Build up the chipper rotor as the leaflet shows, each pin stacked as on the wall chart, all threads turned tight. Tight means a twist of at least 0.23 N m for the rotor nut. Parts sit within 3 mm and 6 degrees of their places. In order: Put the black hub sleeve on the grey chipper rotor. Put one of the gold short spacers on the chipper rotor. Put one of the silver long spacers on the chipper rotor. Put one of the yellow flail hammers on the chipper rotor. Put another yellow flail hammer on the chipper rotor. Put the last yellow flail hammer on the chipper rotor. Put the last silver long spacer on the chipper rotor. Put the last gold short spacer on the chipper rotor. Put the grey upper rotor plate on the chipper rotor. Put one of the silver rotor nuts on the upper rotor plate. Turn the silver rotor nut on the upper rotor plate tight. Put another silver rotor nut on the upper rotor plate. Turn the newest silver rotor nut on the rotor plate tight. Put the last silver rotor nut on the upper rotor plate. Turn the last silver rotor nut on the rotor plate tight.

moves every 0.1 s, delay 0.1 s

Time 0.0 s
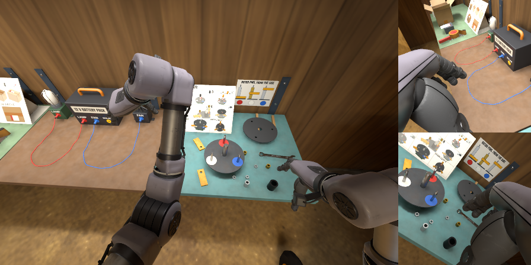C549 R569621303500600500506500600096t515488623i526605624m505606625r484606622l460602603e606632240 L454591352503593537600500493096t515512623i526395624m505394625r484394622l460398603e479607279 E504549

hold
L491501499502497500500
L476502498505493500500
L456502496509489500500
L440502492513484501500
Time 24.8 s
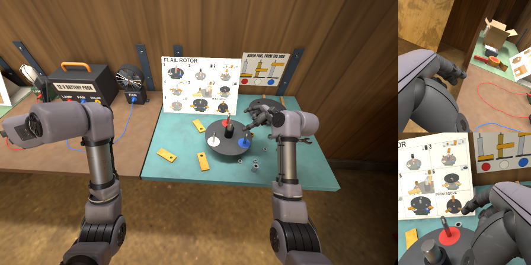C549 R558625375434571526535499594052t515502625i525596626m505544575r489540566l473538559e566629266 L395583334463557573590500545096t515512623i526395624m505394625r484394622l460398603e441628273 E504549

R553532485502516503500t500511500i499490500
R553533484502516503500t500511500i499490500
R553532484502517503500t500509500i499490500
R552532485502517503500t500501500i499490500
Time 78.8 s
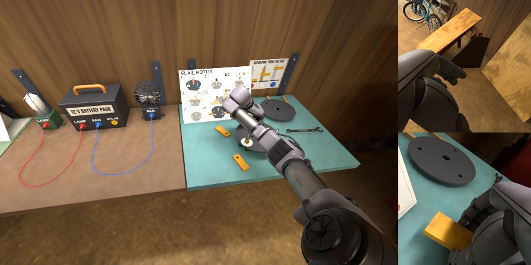C545 R573650427499599511598498521033t515523625i523571625m505570625r487570622l468565610e575615339 L363585184418557502503500600096t515512623i526395624m505394625r484394622l460398603e438629196 E442545

Ri500501500m500501500r500501500
Rt500499500i500502500m500503500r500503500l499503500
Rt500494500i501505500m500507500r499506500l499507500
Rt500492500i501506500m500510500r499507500l498510500
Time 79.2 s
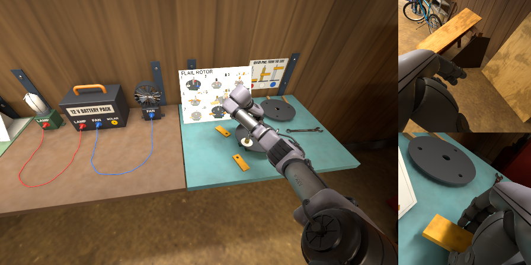C545 R573650427499599511598499521037t515521624i523573625m505572625r487572622l467569610e575615339 L363585184418557502503500600096t515512623i526395624m505394625r484394622l460398603e438629196 E442545

Rt500495500i500504500m500510501l498509500
Ri500501500m500507501
hold
hold
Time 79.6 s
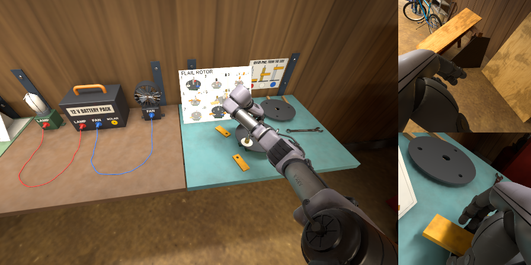C545 R573650427499599511598498521050t515515624i523578625m505582625r486578622l465579610e575615339 L363585184418557503503500600096t515512623i526395624m505394625r484394622l460398603e438630196 E442545

hold
R500495499m500501500
R499489498m500500501
R499486498m500497500
R499486498m500495500
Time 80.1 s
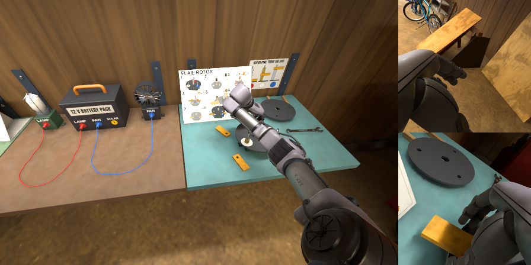C545 R573647427499599511598498521050t515515624i523578625m505583626r486578622l465579610e577613339 L363585184418557502503500600096t515512623i526395624m505394625r484394622l460398603e438629196 E442545

R500492499
hold
Rm500499500
hold
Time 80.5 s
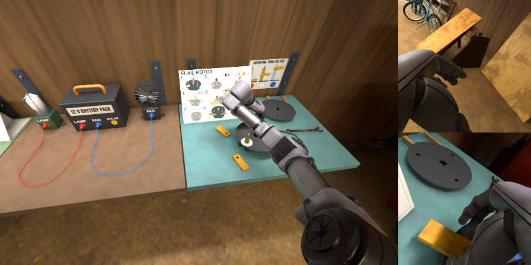C545 R573644426499599511598499521048t515515624i523578625m505578625r486578622l465579610e578612339 L363585184418557502503500600096t515512623i526395624m505394625r484394622l460398603e438629196 E442545

R500497500t500498500i500502500m500502500r500502500l500502500
R500485500500498500500t500497500i500503500m500503500r500503500l499503500
R500471500499496500500r500503500
R496457501498494500500
R488452502498491500500i500501500
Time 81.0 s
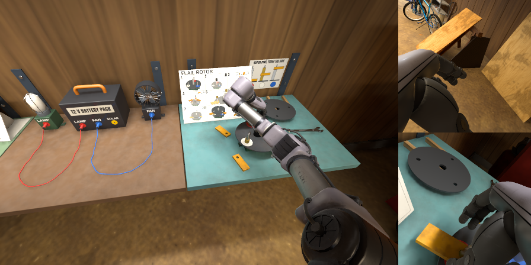C545 R573636426499599510597499525053t515513624i524580625m505581625r486581622l465582610e579608341 L363585184418557503503500600096t515512623i526395624m505394625r484394622l460398603e438629196 E442545

R470468503497488499500
R454495504496486499500
R447519503497487499500
R450531503498489499500
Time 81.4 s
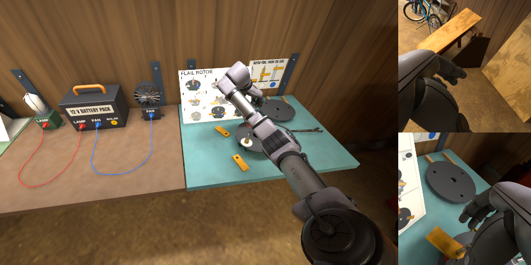C545 R558626427498600505591500542054t515512624i524581625m505581625r486581622l465582610e562611342 L363585184418557502503500600096t515512623i526395624m505394625r484394622l460398603e438629196 E442545

R453537503498490499500
R454537504498490499500
R452538504498490499500
R455537502498490499500
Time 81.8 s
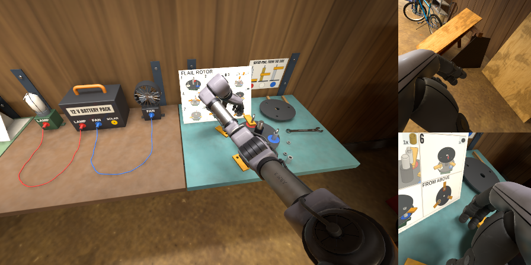C545 R538642429499600501583500555054t515512624i524581625m505581625r486581622l465582610e543615339 L363585184418557502503500600096t515512623i526395624m505394625r484394622l460398603e438629196 E442545

R478534496499493500500
R503532489500496500500
R520526486
R522518487
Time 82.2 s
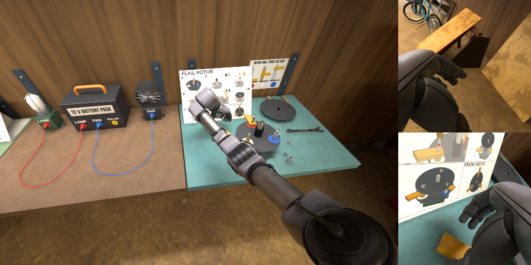C545 R532656426500600500578500562054t515512624i524581625m505581625r486581622l465582610e546622335 L363585184418557503503500600096t515512623i526395624m505394625r484394622l460398603e438629196 E442545

R513508493
R504503498
hold
hold
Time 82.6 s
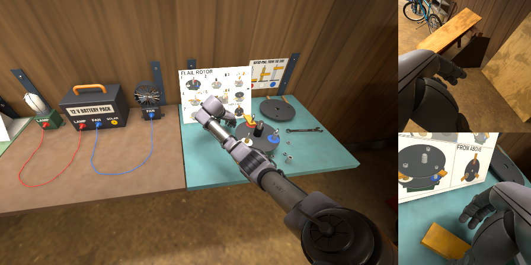C545 R536659423500600500578500562054t515512624i524581625m505581625r486581622l465582610e552625334 L363585184418557503503500600096t515512623i526395624m505394625r484394622l460398603e438629196 E442545

R501508500
R501515500t500502500i500498500m500498500r500498500
R500518500t500506500i500495500m500495500r500495500l501497500
R500516500m500495500
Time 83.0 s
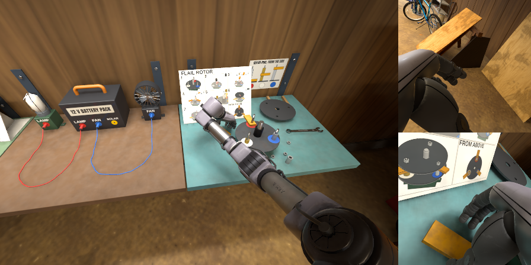C545 R537663423500600500578500562052t515513624i523580625m505580625r486580622l465582610e551626333 L363585184418557502503500600096t515512623i526395624m505394625r484394622l460398603e438629196 E442545

R500510500i500496500m500496500r500496500l501497500
Rt501506499i500496499l501496500
Rt500499500i500499500l500500499
Rt500502500i500498500m500499500r500498500l500498500
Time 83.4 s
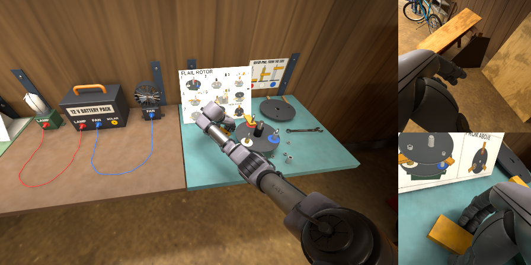C545 R537667424500600500578500562040t515520624i523574625m505575625r487576622l466577610e551627333 L363585184418557503503500600096t515512623i526395624m505394625r484394622l460398603e438629196 E442545

Rt501510499i500494500m500496499r501494500l501496500
Rt502523495i499488498m500493498l502492500
Rt502529491i499485496m500490497r500495500l501493500
Rt502526492i499485496m500492498r500495499
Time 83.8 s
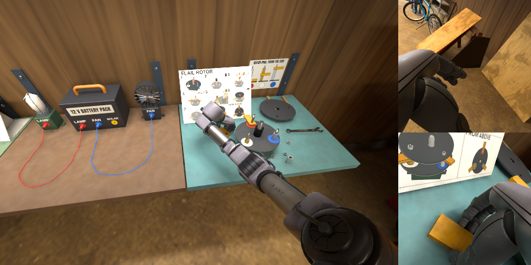C545 R537667423500600500578500562032t516525623i523571625m505572625r487572622l467571609e551627333 L363585184418557502503500600096t515512623i526395624m505394625r484394622l460398603e438629196 E442545

Rt502526491i499483495m500491498r500494498l501497500
Ri499483496
hold
Rt502527491r500496499
R499498499500499500500
R495486496500496500500
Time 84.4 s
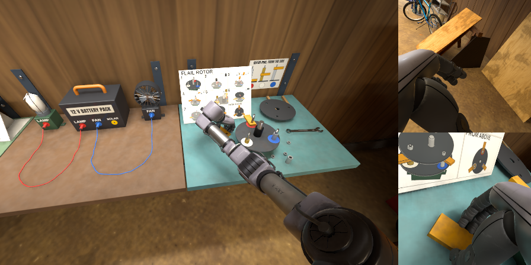C545 R537667423500600500578500562031t515526624i523571625m505571625r487571622l468567609e551627333 L363585184418557503503500600096t515512623i526395624m505394625r484394622l460398603e438629196 E442545

R489471493500492500500
R479459487500485500500
R470452480500478500500
R465450475499474500500
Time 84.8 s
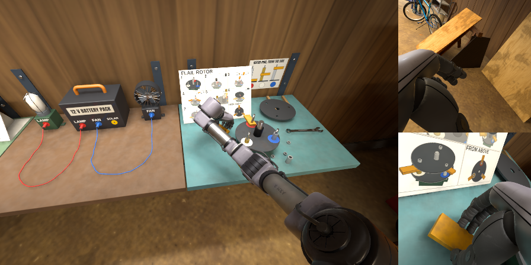C545 R530654419500600500567500575031t514526624i523571625m505572625r487569621l468567609e556628332 L363585184418557503503500600096t515512623i526395624m505394625r484394622l460398603e438629196 E442545

R467453476499475500500
R472459480500479501500
R480470486499485501500t505527491m500490497
R488482492499491500500
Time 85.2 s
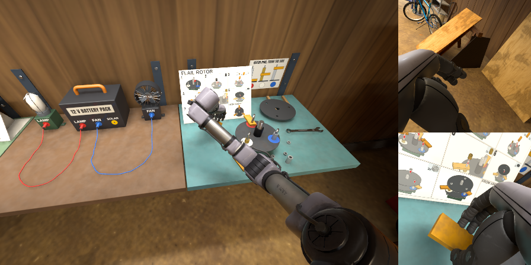C545 R517636409499600500539500592031t514526624i523571625m505572625r487569621l468567609e557627333 L363585184418557502503500600096t515512623i526395624m505394625r484394622l460398603e438629196 E442545

hold
hold
hold
hold
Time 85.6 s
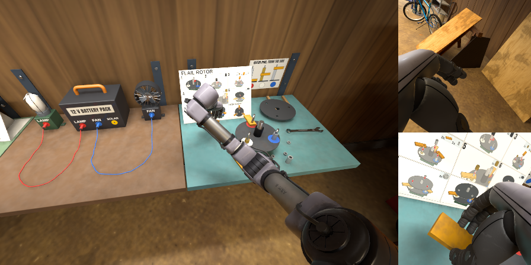C545 R515634408500600499534501594030t516526624i523571625m505571625r487568621l468567609e556627333 L363585184418557502503500600096t515512623i526395624m505394625r484394622l460398603e438629196 E442545

hold
R500496500 L500498500
R500490500r500500501e501491500 L500491500e500491500
R500482500e502482500 L500482500e500482500
R500475501e501476500 L500476501e500476500
